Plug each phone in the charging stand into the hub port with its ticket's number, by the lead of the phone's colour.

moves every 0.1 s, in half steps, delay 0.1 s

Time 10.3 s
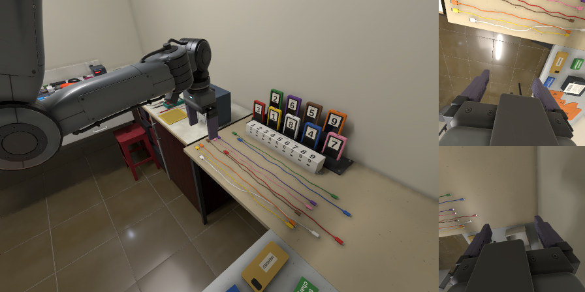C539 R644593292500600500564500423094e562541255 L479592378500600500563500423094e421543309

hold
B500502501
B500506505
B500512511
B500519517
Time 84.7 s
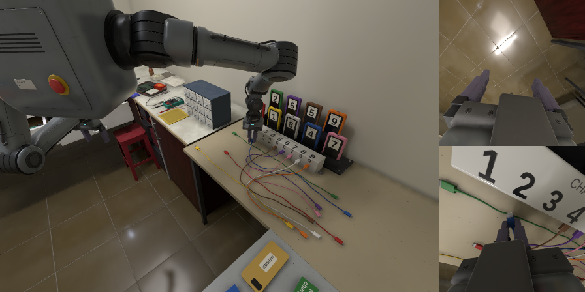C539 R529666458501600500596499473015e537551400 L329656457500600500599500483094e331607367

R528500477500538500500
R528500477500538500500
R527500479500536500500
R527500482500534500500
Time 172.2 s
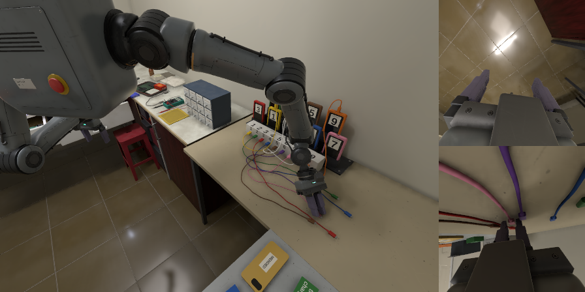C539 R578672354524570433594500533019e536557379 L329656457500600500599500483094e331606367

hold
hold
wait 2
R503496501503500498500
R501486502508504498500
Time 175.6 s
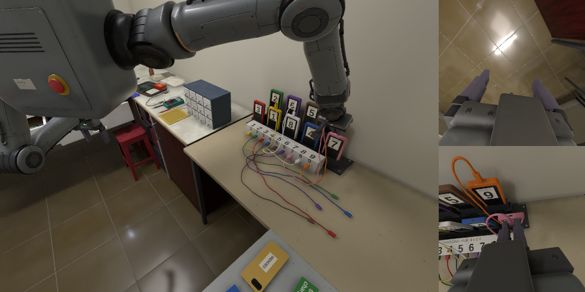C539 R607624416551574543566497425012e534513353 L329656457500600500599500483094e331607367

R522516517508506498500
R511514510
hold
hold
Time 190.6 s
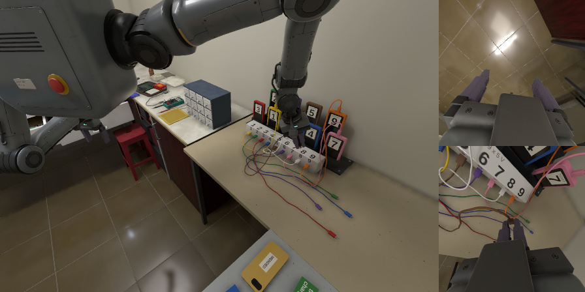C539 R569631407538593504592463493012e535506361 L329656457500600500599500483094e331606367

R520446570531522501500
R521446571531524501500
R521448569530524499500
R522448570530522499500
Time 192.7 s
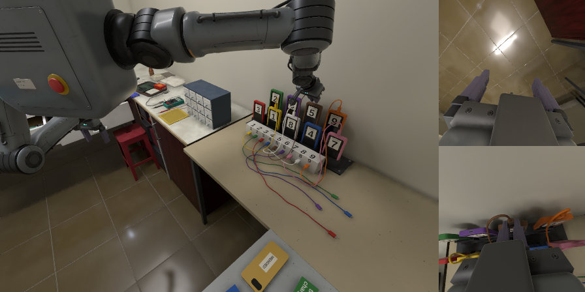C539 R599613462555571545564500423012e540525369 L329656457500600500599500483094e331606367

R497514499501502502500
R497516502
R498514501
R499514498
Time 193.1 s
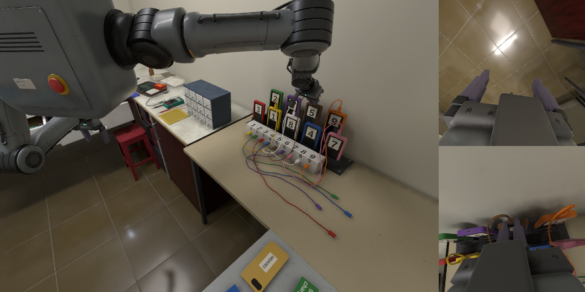C539 R598615463554571545563501422012e540526369 L329656457500600500599500483094e331606367

R496516498497500502500
R495514496
hold
hold
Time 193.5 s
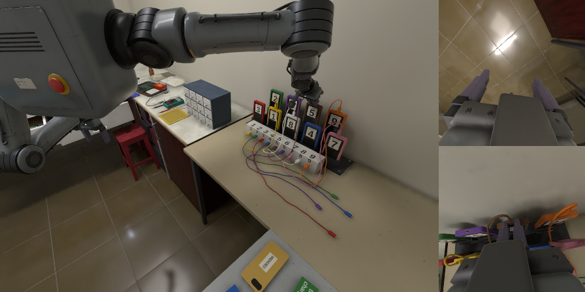C539 R598616463555571544563500422012e540527370 L329656457500600500599500483094e331606367

hold
R490524494496498505500
R486534492492498507500
R483540491491498508500
R482542489491498508500
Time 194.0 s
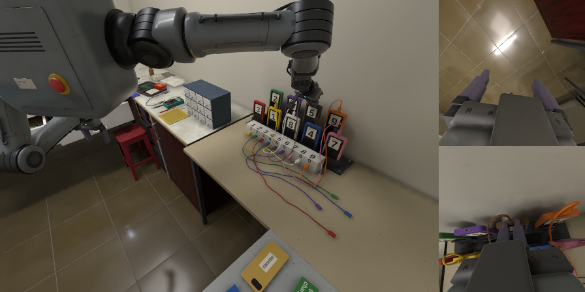C539 R598617462554572544563500422012e540527370 L330656457500600500599500483094e331606367

R480544489
R482540489
R490522494496498505500
R499502498500500500500
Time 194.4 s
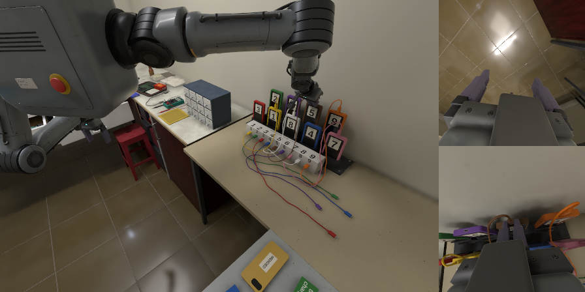C539 R598617463554571544563500422012e540527370 L330656458500600500599500483094e331606367

R503498501502500499500
R504498502
hold
hold
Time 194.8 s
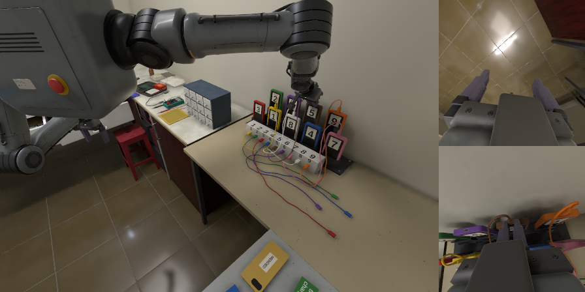C539 R598617462555571545563500423012e540527370 L329656457500600500599500483094e331606367

R500498500500502500510
R500498500500500500507
hold
hold
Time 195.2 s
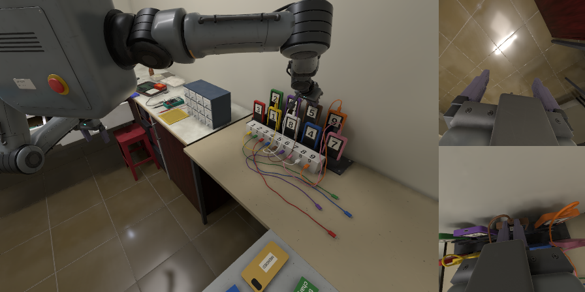C539 R598617463555571545563500422012e540527370 L329656457500600500599500483094e331606367

hold
hold
hold
hold
R495492496
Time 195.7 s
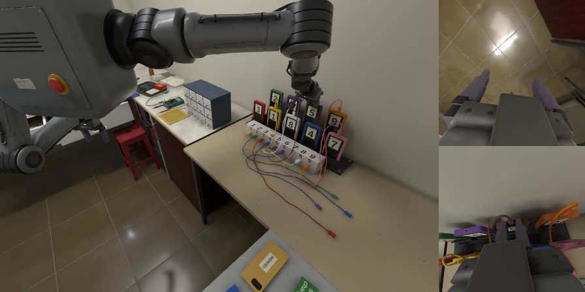C539 R598617462555571545563500423019e540527370 L329656457500600500599500483094e331606367

R488482488
R478470471496498500500
R470466453491494501500
R469476435483488503500
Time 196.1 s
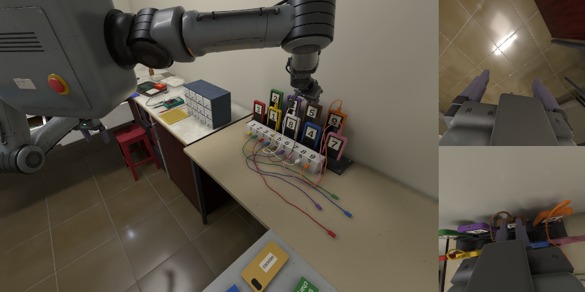C539 R595613459554571544564499423019e539522367 L329656457500600500599500483094e331606367

R471494419474482503500
R478508418470480504500
R484518421470478504500e488472479
R489522425470478504500
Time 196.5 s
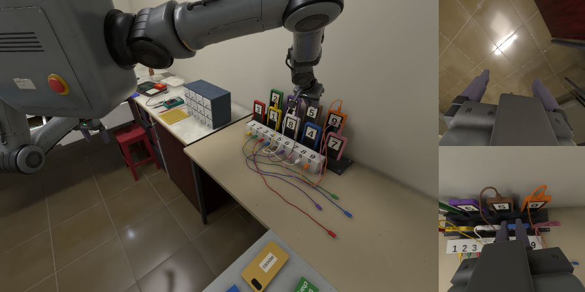C539 R589611443548580537572488432019e536511359 L329656457500600500599500483094e331606367

R489524425470480504500
R488524424470480504500
R488524424471480503500
R491522424471480503500
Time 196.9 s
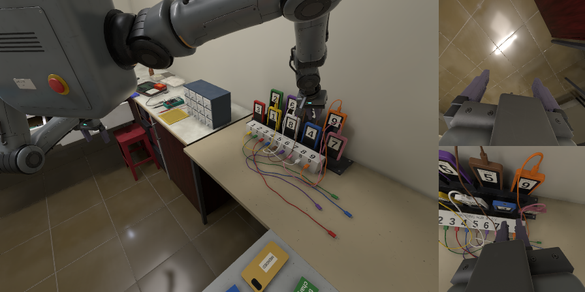C539 R586616427540588525583477449019e534506357 L329656457500600500599500483094e331606367

R491522424470478504500
R491522424469478502500
R489524425469480502500
R489526425470480504500
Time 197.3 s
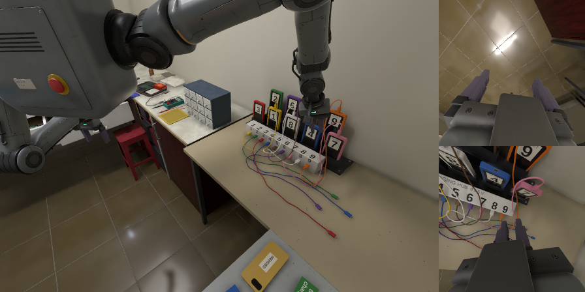C539 R584621410535593511590470469019e532502357 L329656457500600500599500483094e331606367

R490526427471480503500
R490530427471480503500
R488534428470480504500
R488538433469480502500
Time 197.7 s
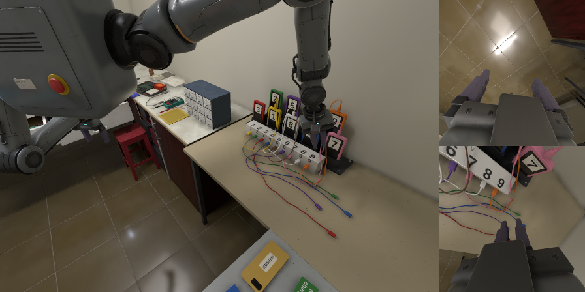C539 R581627394532595495594468491019e533501360 L329656457500600500599500483094e331606367

R488540435469480502500
R488540435470480504500
R490542436471480503500
R490542436471480503500
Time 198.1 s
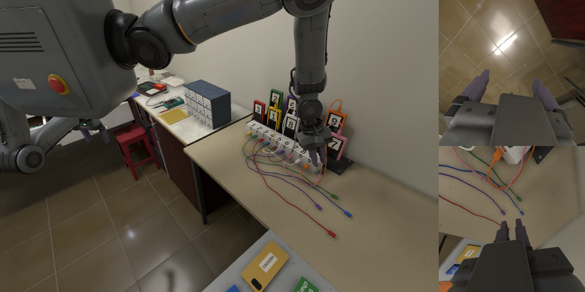C539 R578635379531592478595471513019e535506364 L329656457500600500599500483094e331606367

R489542437471480503500
R492544438469478502500
R493544437469478502500
R497544439471480503500
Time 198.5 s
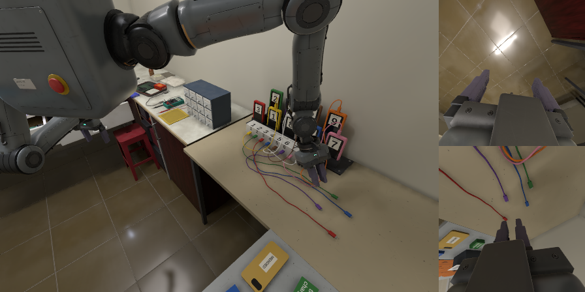C539 R576645365534587463592478534019e538514367 L329656457500600500599500483094e331606367

R501542442471480503500
R504542444471480503500
R507540449473482502500
R509534460478486501500
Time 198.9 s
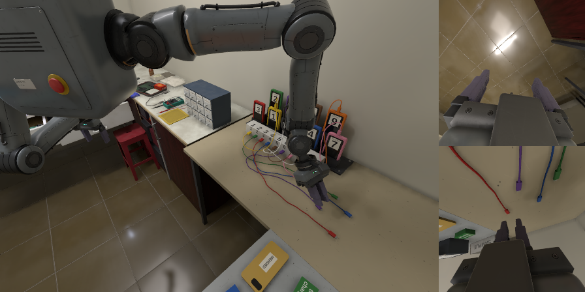C539 R576654352538578451585490551019e540527369 L329656457500600500599500483094e331606367

R508528470482488501500
R507518480488492500500
R504512486494494501500
hold
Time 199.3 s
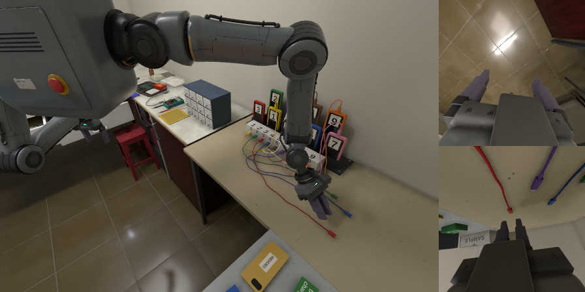C539 R577661345542571444580499559019e540537370 L329656457500600500599500483094e331606367

hold
hold
hold
R502504496
R507510492499502498500
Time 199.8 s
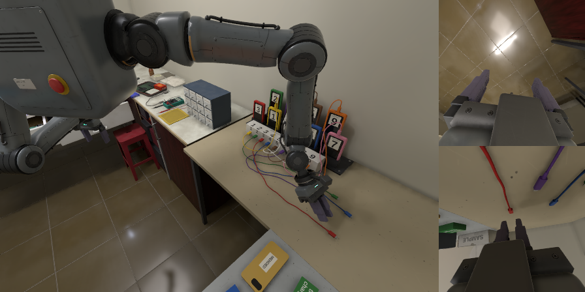C539 R577661344543571444580500561019e540538370 L329656457500600500599500483094e331606367

R512520484
R514528480
R516530477500502500500
R518530476
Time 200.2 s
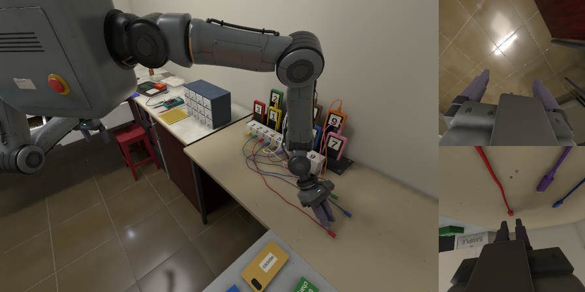C539 R580665341543570443580500560019e539542370 L329656457500600500599500483094e331606367

R516526479
R512522484
R508514490
R506508494
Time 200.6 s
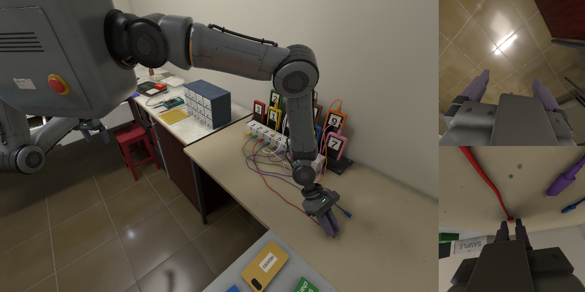C539 R583671336542570443581500559019e538548370 L329656457500600500599500483094e331606367

hold
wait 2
R503502498500500500482
hold
hold
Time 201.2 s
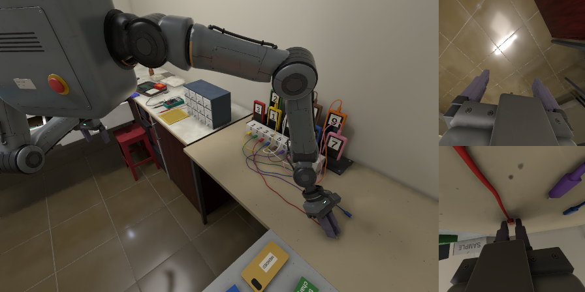C539 R583672336542571443581500559018e538549370 L329656457500600500599500483094e331606367

hold
hold
hold
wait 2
R500492500502502499500
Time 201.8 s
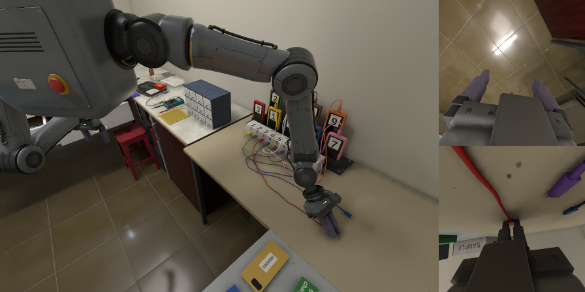C539 R584672336542571443581500559012e538549370 L329656457500600500599500483094e331606367

R500480504506506499500
R498462520515510498500
R490452538521514497500
R473454560524518498500
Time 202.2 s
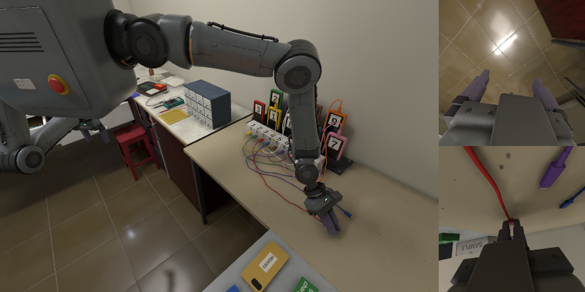C539 R583668337540573445583496556012e539543370 L329656457500600500599500483094e331606367

R454464580527520498500
R445474588529520497500
R442480592529518497500
R441482590527518498500
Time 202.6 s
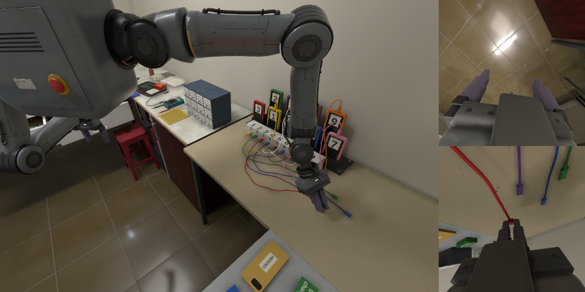C539 R575659354536582456590483541012e540529370 L329656457500600500599500483094e331606367

R441484593527520498500
R442484592527520498500
R442484592527518498500
R443482593529518497500
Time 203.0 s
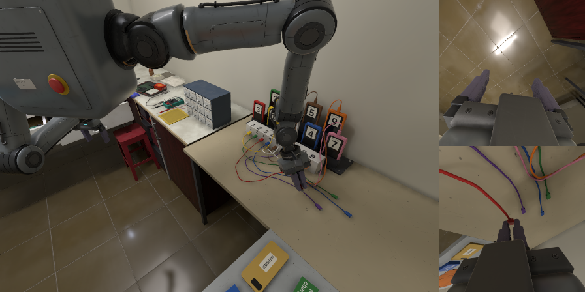C539 R562655374532589468594475524012e540522369 L329656457500600500599500483094e331606367

R445480592529518497500
R449476595527518498500
R452474597527518498500
R457470597527518498500
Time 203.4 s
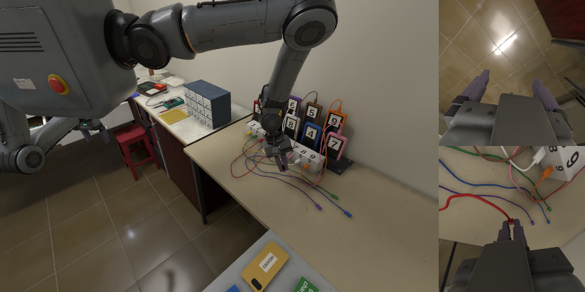C539 R551650395531594483595469504012e539520369 L329656457500600500599500483094e331606367

R461468597527518498500
R465466599529520497500
R468464600527520496500
R468462600526518497500
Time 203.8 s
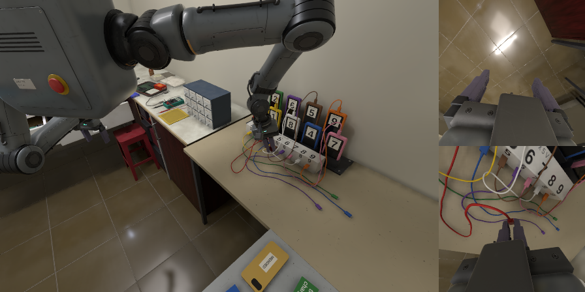C539 R542643417532595499593468484012e540523370 L329656457500600500599500483094e330606367

R470462599526518497500
R472462599529518497500
R471462600529518497500
R470460599526518497500
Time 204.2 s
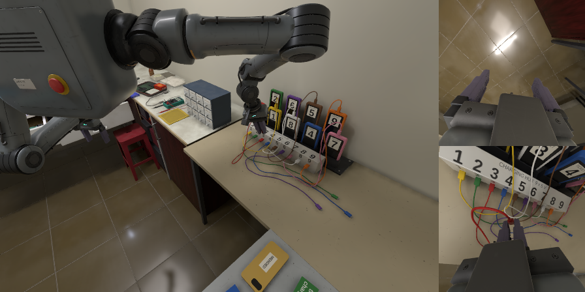C539 R536635439536593513589471464012e541530373 L329656457500600500599500483094e330606367

R470462599526518497500
R473464601529518497500
R481466602529520497500e487556561
R493472604529520497500
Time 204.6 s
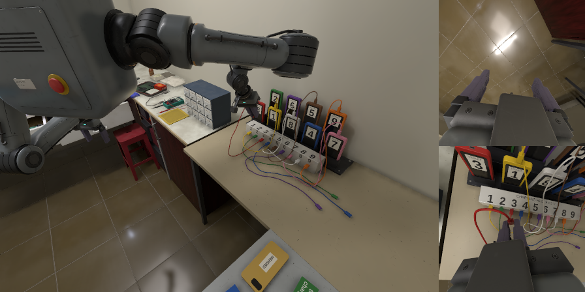C539 R530626461540587527582478447012e540544383 L329656457500600500599500483094e330606367

R508480609530520496500
R523492602529520495500
R533500596527518496500
R538508585524514498500
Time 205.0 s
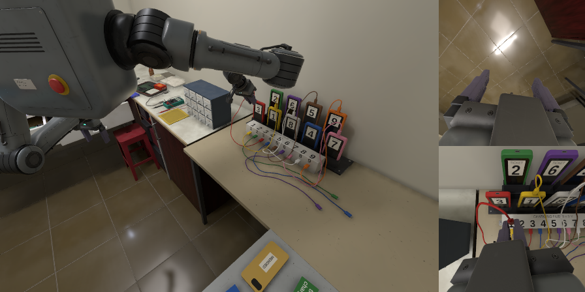C539 R532622484548579538572489431012e537554395 L329656457500600500599500483094e330607367

R538512568520512498500
R532516551514508496500
R527518538508504498500
R518516522504502500500
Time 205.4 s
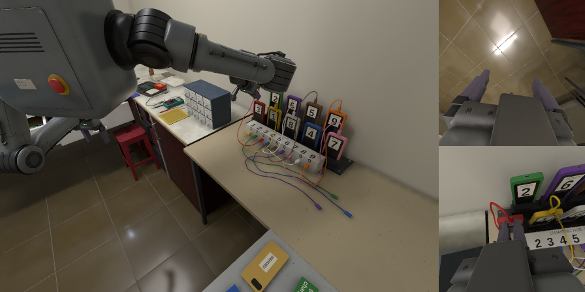C539 R539624500554572544565498424012e534559399 L329656457500600500599500483094e330607367

R512514509
R505508501
hold
hold
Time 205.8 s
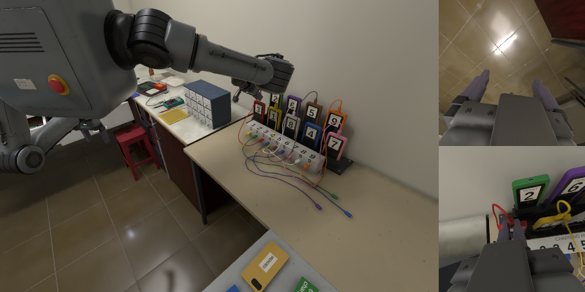C539 R542627503554571545564500423012e533560400 L329656457500600500599500483094e330607367

R498508501502500499500
R497516502
R498518501
R498514501
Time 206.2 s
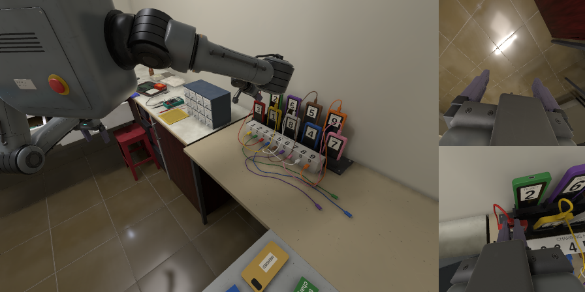C539 R542629503555571545564500423012e533561400 L329656457500600500599500483094e331607367

R499514498498500501500
R497516495
R497514495
hold
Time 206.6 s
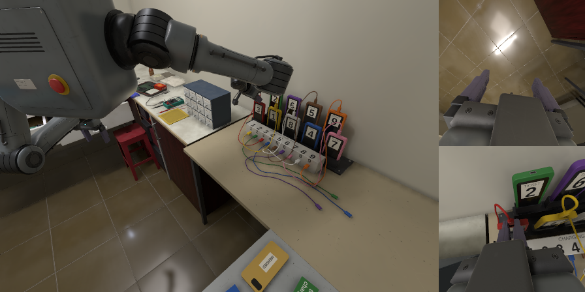C539 R542631503555571545564500423012e533562400 L329656457500600500599500483094e331606367

hold
R495522491493500504500
R492534486491498505500
R491540484491498505500
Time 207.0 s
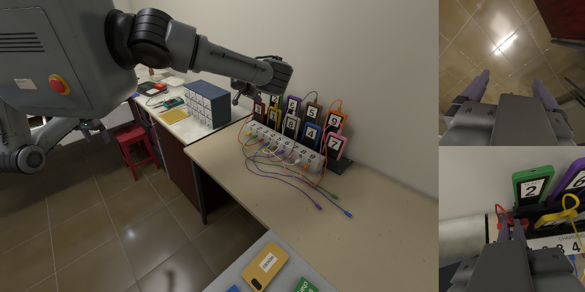C539 R541632503554571544564500423012e533562400 L329656458500600500599500483094e331606367

R490540483490498506500
R489542481
R490538483e498504508
R498520492495500503500e500498507
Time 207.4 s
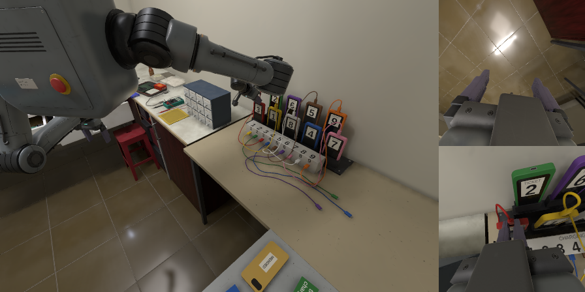C539 R541632503554571545564500423012e533562400 L330656458500600500599500483094e331606367

R503502501500500500500
R504498502502500499500
hold
hold
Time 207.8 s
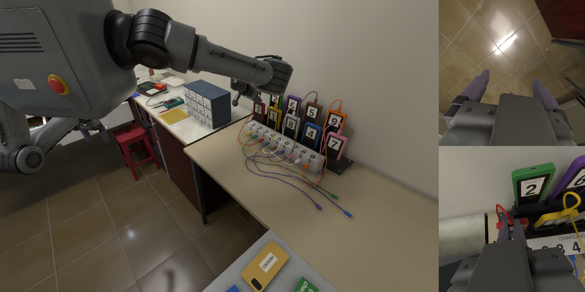C539 R542632503554571545564500423012e533561400 L329656457500600500599500483094e330607367

hold
R500498500502502499510
R500498500500502500507
R499498503500500500500
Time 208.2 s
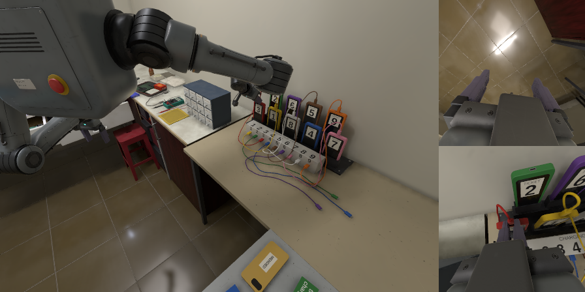C539 R542632503555571545563500423012e533561400 L329656457500600500599500483094e331606367

hold
hold
hold
hold
hold
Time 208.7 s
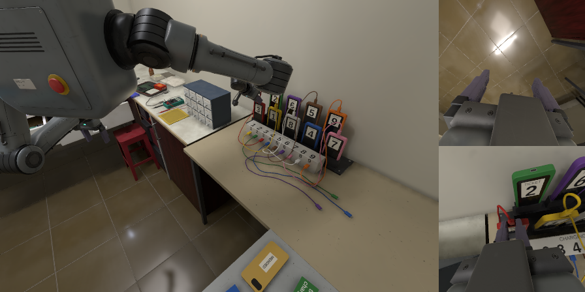C539 R542632504555571545563500423019e533562401 L329656457500600500599500483094e331606367

R494492494
R489482485
R485468470496498500500
R481460451492494502500
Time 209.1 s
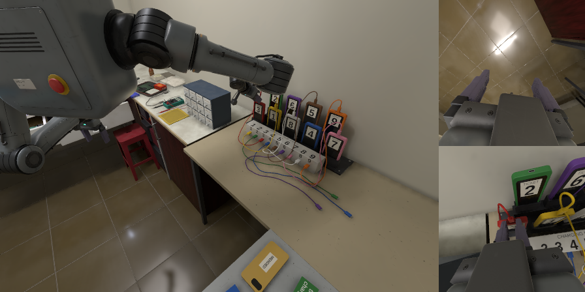C539 R540629501554571545564500423019e533561400 L329656457500600500599500483094e331606367

R491466429484490505500
R503480410474486506500
R516496405469482506500
R523506408467482507500
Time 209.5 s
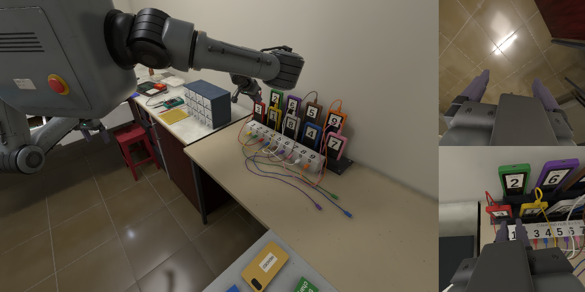C539 R538623485548579539571492430019e537554392 L329656457500600500599500483094e331606367

R525510409467482507500
R525510409467480507500
R525510409467480507500
R525510409469482506500
